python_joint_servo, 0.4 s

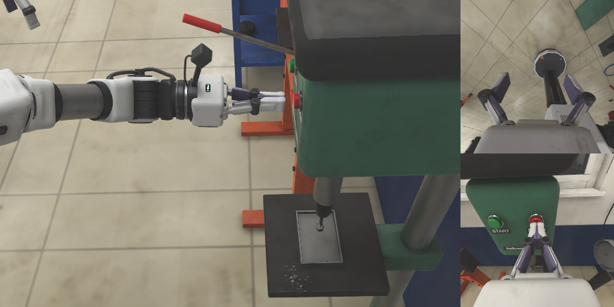R joints 159 10 102 -124 -52 129, 672 -456 1442, 72 -69 -9, -69 -72 0, 0. L joints 156 0 80 0 -76 0, 564 248 1342, 0 0 -100, 0 -100 0, 96. Torso joints 763. Camera 237 -823 1975, 44 49 -76, 71 -70 -4
right.servo_j([2.771, 0.168, 1.780, -2.160, -0.900, 2.257])
right.gripper.move(0.000)
left.servo_j([2.730, 0.000, 1.400, 0.000, -1.329, 0.000])
left.gripper.move(0.096)
torso.move(0.763)

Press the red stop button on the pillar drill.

right.servo_j([2.744, 0.192, 1.733, -2.170, -0.888, 2.234])
